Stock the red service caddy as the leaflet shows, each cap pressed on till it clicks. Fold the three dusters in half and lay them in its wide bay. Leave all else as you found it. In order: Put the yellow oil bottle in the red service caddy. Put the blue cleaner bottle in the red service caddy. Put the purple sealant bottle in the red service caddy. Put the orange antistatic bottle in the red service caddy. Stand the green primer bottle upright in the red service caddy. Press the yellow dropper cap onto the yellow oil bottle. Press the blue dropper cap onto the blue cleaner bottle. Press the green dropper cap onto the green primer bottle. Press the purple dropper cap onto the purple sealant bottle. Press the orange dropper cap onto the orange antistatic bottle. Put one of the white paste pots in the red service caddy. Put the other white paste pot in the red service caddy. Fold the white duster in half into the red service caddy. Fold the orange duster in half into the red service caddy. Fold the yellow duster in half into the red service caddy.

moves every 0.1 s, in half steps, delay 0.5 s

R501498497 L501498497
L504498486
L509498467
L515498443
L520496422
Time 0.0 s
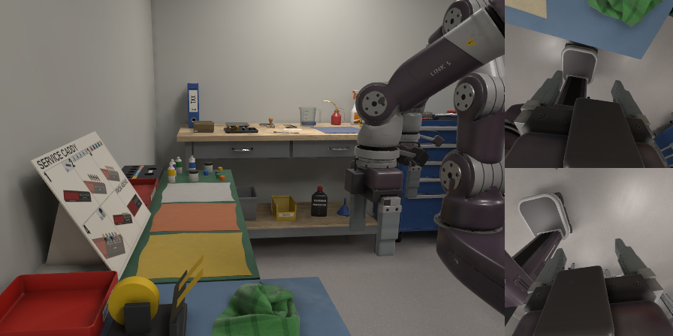C513 R603578519500600500484500599094e613472469 L552570411501600500482500598094e603478379

L522494411
L523494408
L523496408
L524496405
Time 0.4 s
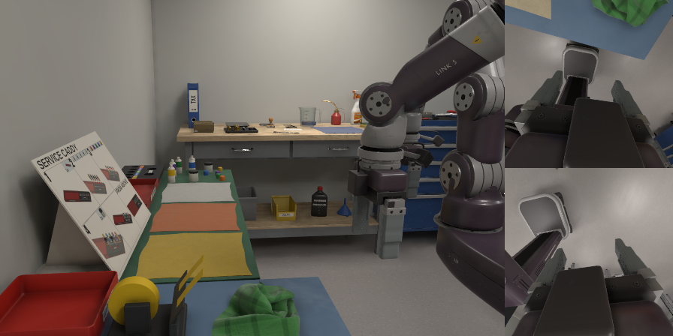C513 R603578519500600500484500599094e613472469 L553570405501600500482500598094e605476376

L526496409
L529496410
L530496411
L534496411
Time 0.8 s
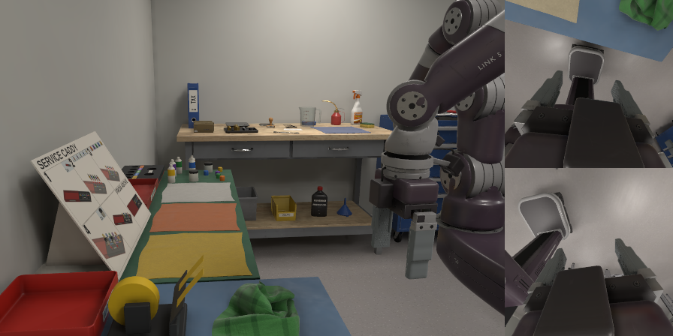C513 R603578519500600500484500599094e613472469 L558569387500600501482499598094e612473368

L538498414
L542498416
L545498418
L548498419
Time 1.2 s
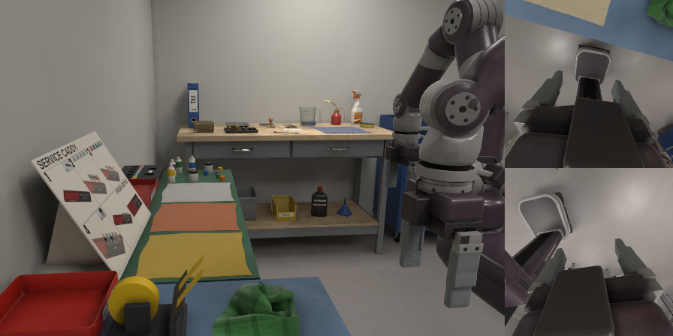C513 R603578519500600500484500599094e613472469 L563568368500600501482499598094e620471362

L551498420
L553498423
L555498424
L557500423
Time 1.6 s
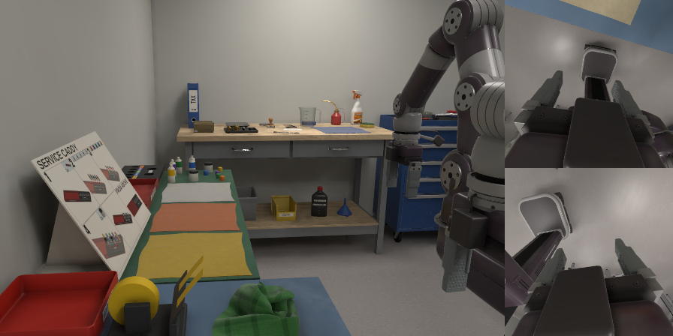C513 R603578519500600500484500599094e613472469 L571568351500600501482499598094e627470360

L557500423
L558500425496502498500
L558500425
L559498422
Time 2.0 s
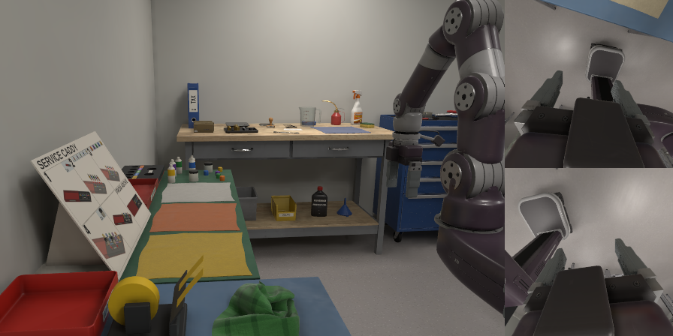C513 R603578519500600500484500599094e613472469 L582568336500600502482498598094e632470361

L557498423
L557500423
L548500435
L536500454
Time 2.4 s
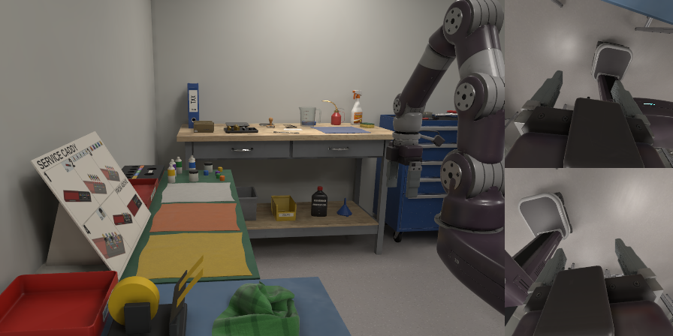C513 R603578519500600500484500599094e613472469 L594568320499600501483499599094e633470361

L520498475
hold
hold
L499500498
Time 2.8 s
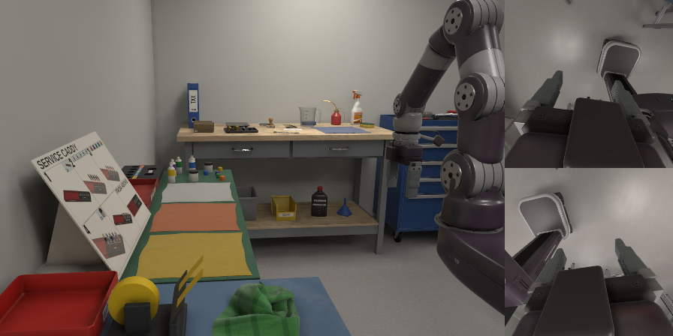C513 R603577519500600500484500599094e613472469 L605568306499600501483499599094e630471356

hold
L499500498
L499500498
hold
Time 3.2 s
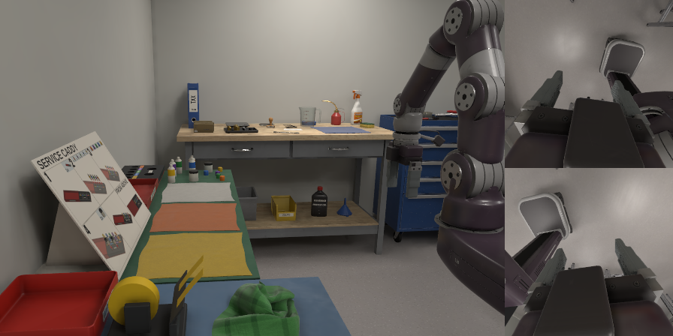C513 R603577519500600500484500599094e613472469 L607567303500600500483500599094e630471355

L499500498
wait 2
E503499
E521494
E551486
E586477
E611471
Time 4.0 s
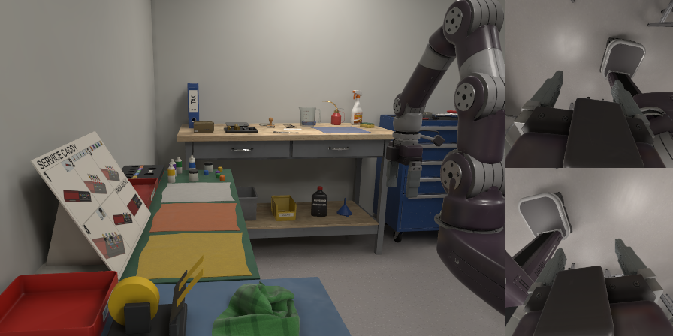C513 R603577519500600500484500599094e613472469 L607568302500600500483500599094e629471354

E621468
E611471
E583478
hold
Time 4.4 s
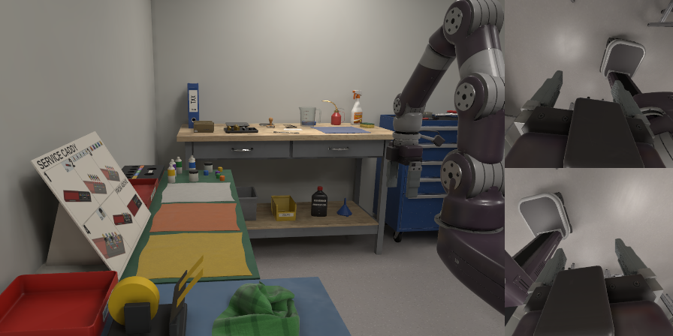C513 R603577519500600500484500599094e613472469 L607568302500600500483500599094e629471354

hold
hold
hold
hold
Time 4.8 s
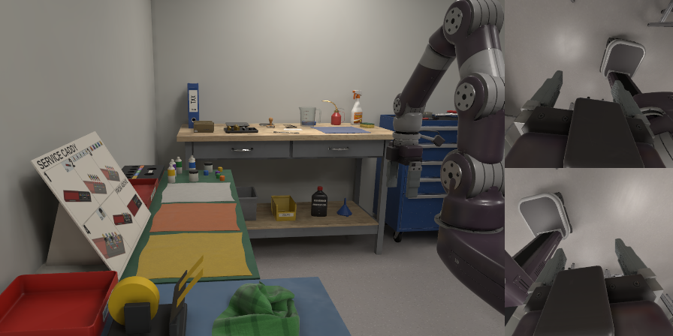C513 R603577519500600500484500599094e613472469 L607568302500600500483500599094e629471354

hold
hold
B500499500
B501494500
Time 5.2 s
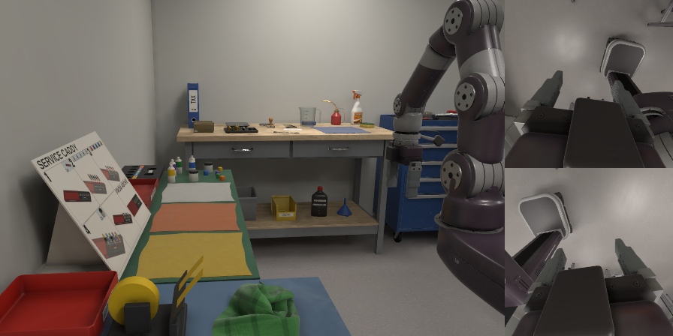C513 R603577519500600500484500599094e613472469 L607568302500600500483500599094e629471354

B503486500
B504478500
B505470500
B507463500
B508456500
B509449501
B510444501
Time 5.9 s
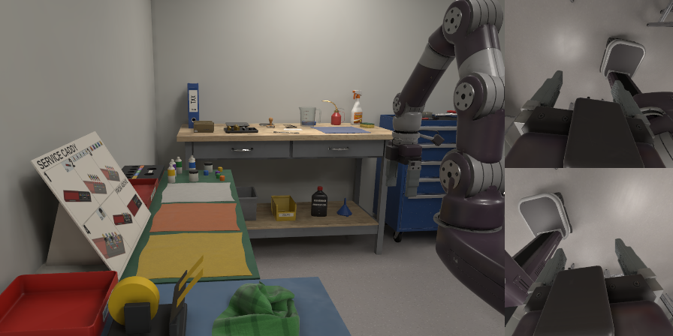C513 R602577521500600500484500599094e611472474 L606568305500600500483500599094e628471359

B511440500
B512435500
B512432500
B512429501
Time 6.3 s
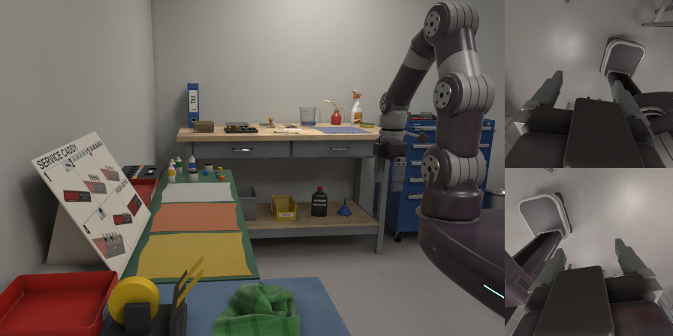C513 R596577537500600500484500599094e605472490 L600568321500600500483500599094e622471376

B513426501
B513426501
B513427500
B513427500
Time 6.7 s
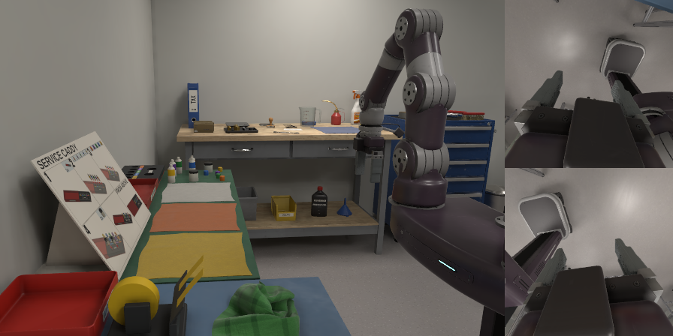C513 R587577562500600500484500599094e596472515 L591568345500600500483500598094e612471401

B513429500
B513431501
B512436500
B511439500
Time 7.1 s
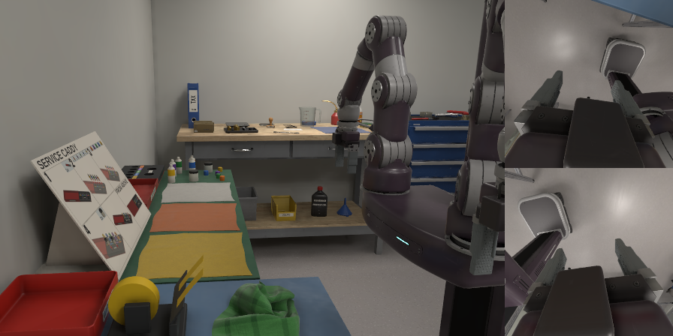C513 R576578591500600500483500599094e585472545 L581568375500600500483500598094e602471430

B509445500
B509450501
B508456501
B507463500
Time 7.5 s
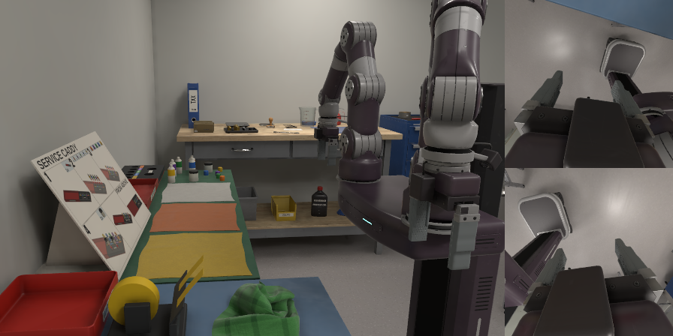C513 R566578619500600500483500599094e575472572 L571567403500600500482500598094e592471458

B505471500
B504479500
B502486500
B501493500
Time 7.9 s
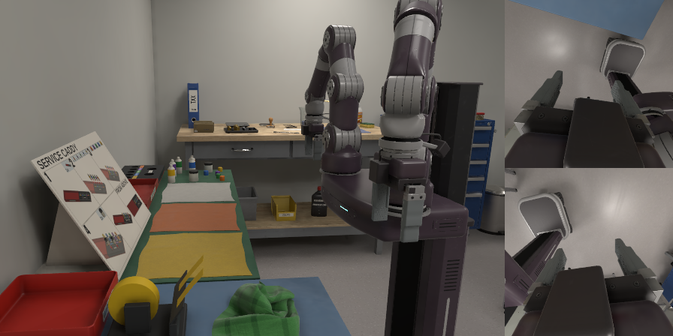C513 R558578641500600500483500599094e567472593 L563567424500600500482500598094e584471478

hold
hold
hold
hold
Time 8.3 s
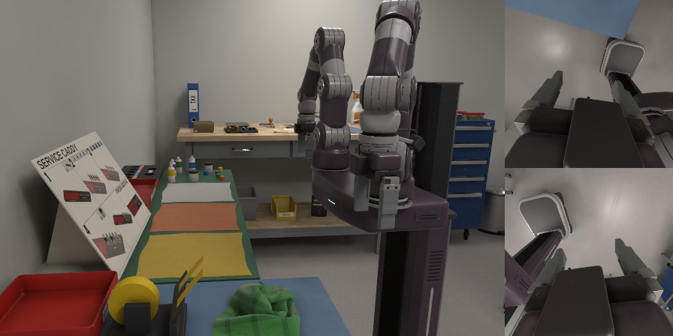C513 R554578651500600500483500599094e564472602 L559568435500600500482500598094e581471487

R500500502
hold
hold
hold
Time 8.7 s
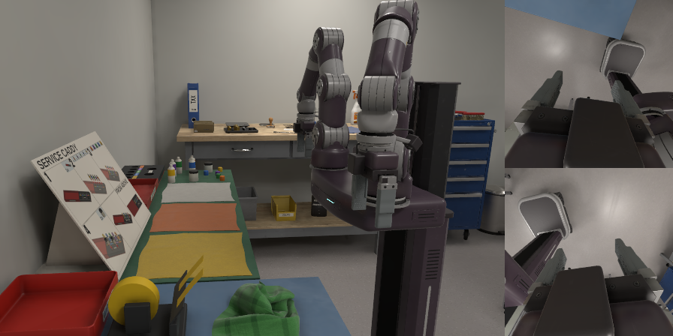C513 R553577652500600500483500599094e564472602 L559568436500600500482500598094e581471488

R500496500 L500498500
R500490500e500490500 L500490500e500490500
R500478500e500478500 L500478500e500478500
R500466500e500464502 L500466498e500464498
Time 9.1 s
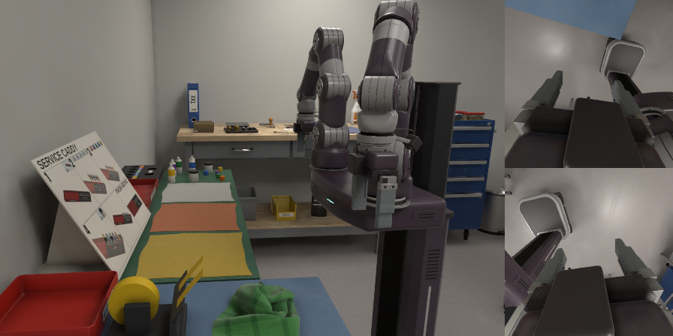C513 R553578652500600500483500599094e564472603 L559568436500600500482500598094e581471488

R500456500e500458498 L500456500e500458500
R500446500e501454494 L498446500e501454504
R498448500e501454494 L498448500e501456504
R498448500e501454496 L500450498e502456502
R500454498e500456500 L500454500e500456500
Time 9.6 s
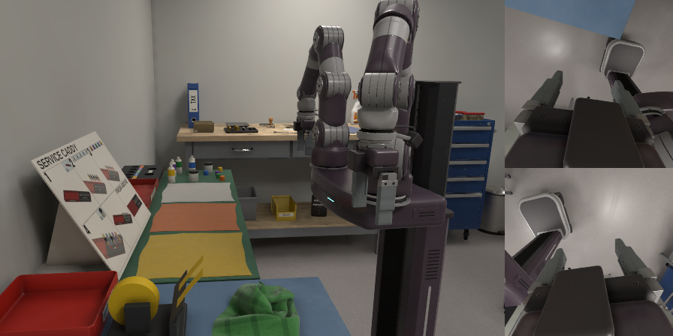C513 R554574652500600500483500599094e564468602 L559564436500600500482500598094e581467488

R500454500e500454500 L500454500e500454500
R500456500e500456502 L500456500e500456500
R500460500e500458502 L500460500e500458498
R500458498e500458500 L500458500e500458500
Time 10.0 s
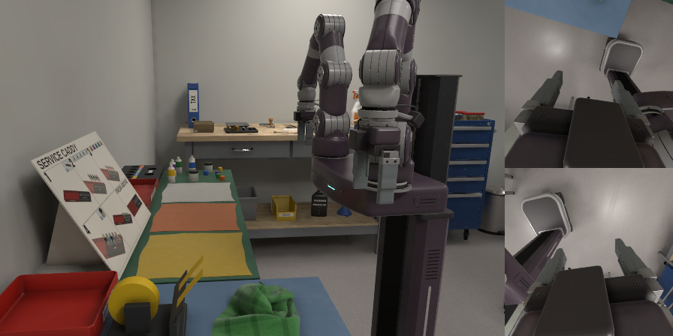C513 R553564652500600500483500599094e564459601 L558554436500600500482500598094e581457489

R498456500e500458500 L500458500e500458500
R498456500e500458500 L498456500e500458500
R500460500e500458502 L498458500e500458498
R500458500e500458500 L500458500e500458498
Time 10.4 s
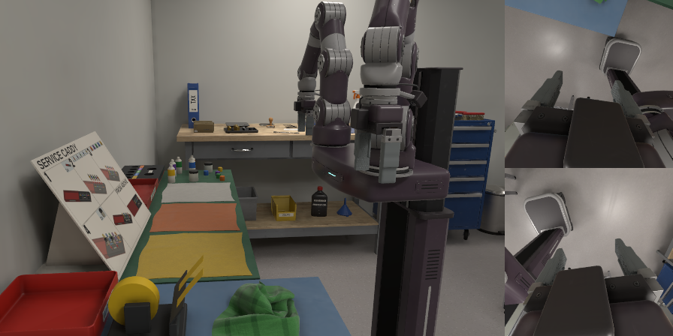C513 R553554652500600500483500599094e564450601 L559544436500600500482500598094e581448489

R500458500e500458500 L500460498e500458498
R500458500e500458500 L500458498e500458498
R500460498e500458502 L500458500e500458500
R500464498e499458504 L500464500e498458498
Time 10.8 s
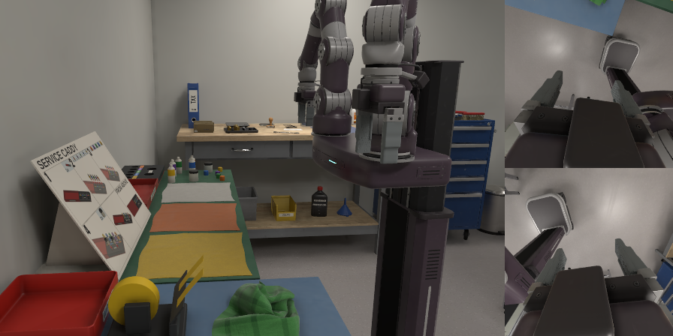C513 R553545652500600500483500599094e564441601 L558536436500600500482500598094e581439489

R500472500e499464508 L500474500e497464493
Re499480506 L500486500e497478495
hold
hold
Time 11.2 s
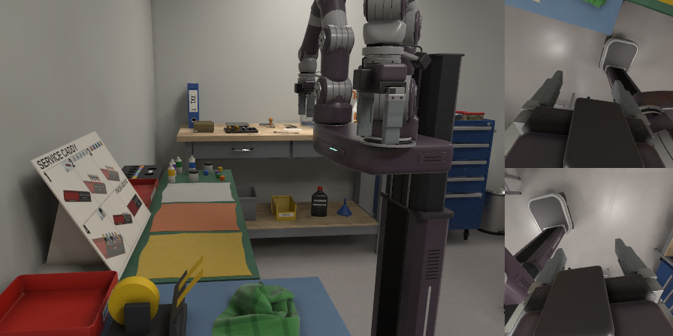C513 R554537652500600500483500599094e564432602 L559527436500600500482500598094e581430489

R498496500
hold
hold
B499498503
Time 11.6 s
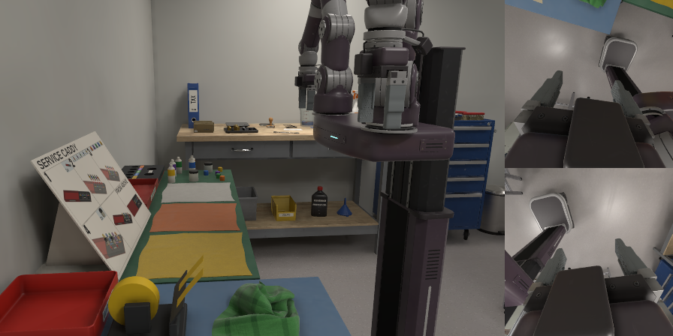C513 R554533652500600500483500599094e564428603 L559523436500600500482500598094e581425488

B496492509
B493485517
B490477526
B487470534
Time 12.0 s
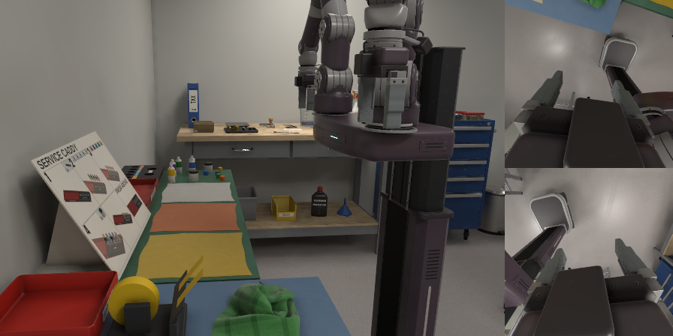C513 R553533652500600500483500599094e564428603 L559523436500600500482500598094e581426488

B484463542
B482457549
B480451556
B478445562
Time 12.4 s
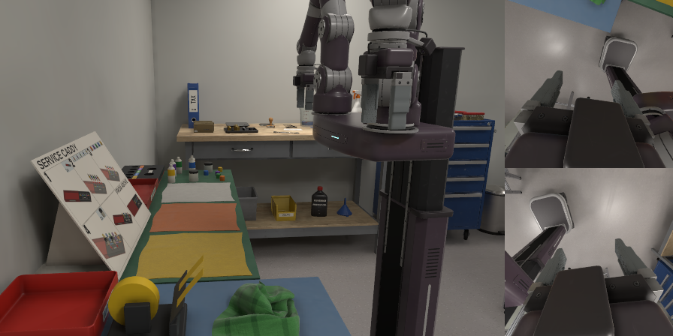C513 R551532654500600500480500598094e563428607 L563523438500600500479500598094e585426493

B477442566
B476438571
B474434575
B473431577
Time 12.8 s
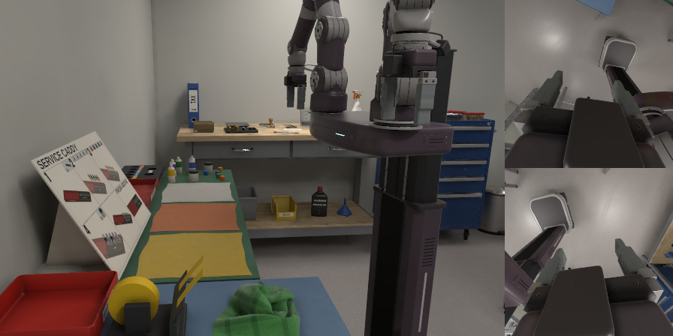C513 R541532666500600500468500595094e558428621 L581523453500600500467500594094e595426512

B473430578
L496498502 B474431578
B474431579
B474432577
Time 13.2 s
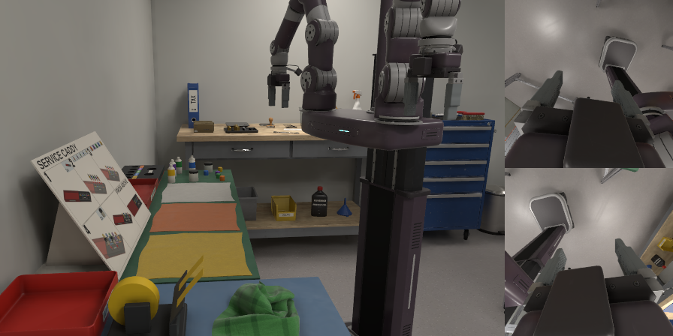C513 R522532680500600500450500586094e547428640 L603523479500600500449500586094e606426540

B474433575
B475437571
B477441567
B478445563
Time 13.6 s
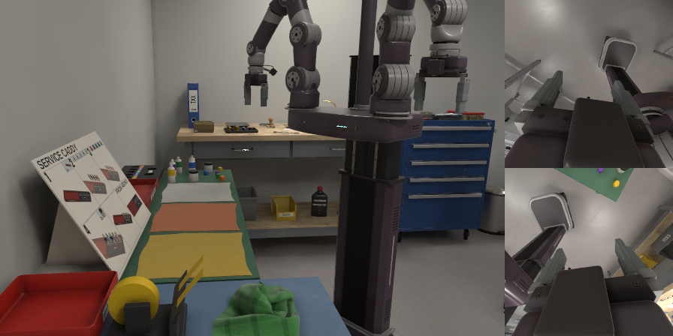C513 R497533693500600500432500573094e531428659 L621523515500600500431500572094e611426575

B480450557
B482457550
B484463543
B486469535
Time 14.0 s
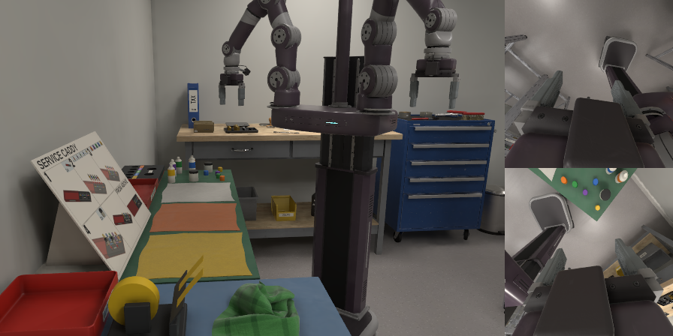C513 R472533699500600500418500557094e513428672 L631522551500600500417500556094e608426606

B489476527
B493484519
B497492510
hold
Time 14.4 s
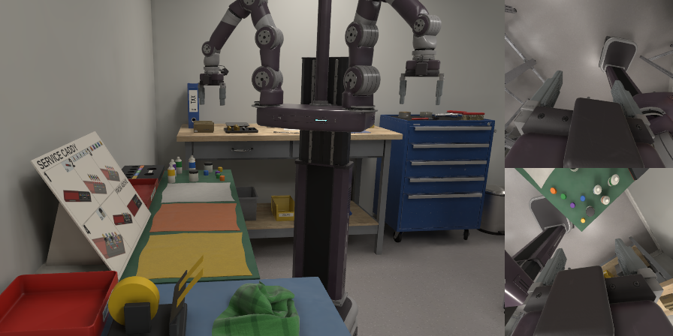C513 R452533699500600500410500543094e498428679 L633522579500600500409500542094e603426628

hold
hold
hold
R499500503
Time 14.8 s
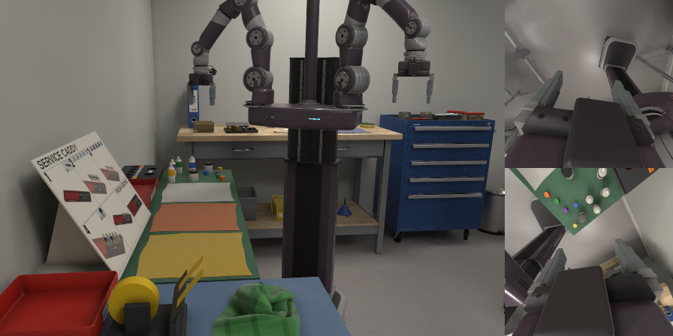C513 R444533699500600500407500536094e492428681 L632522592500600500406500535094e599426637

hold
hold
hold
R494512485500494500500
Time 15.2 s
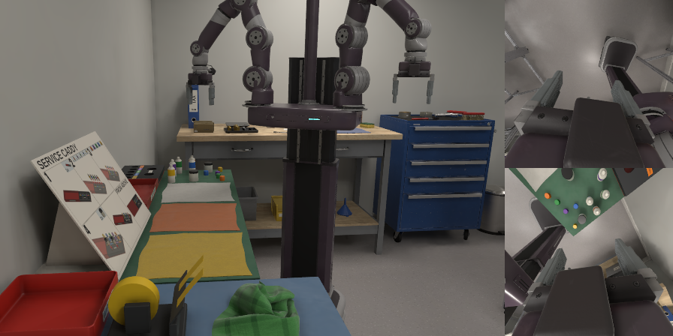C513 R444532697500600500407500536094e492428681 L633523591500600500406500535094e599426637

R485526471500488500492
R473542456500480500500
R466552447500476500489
R463558441500472500500
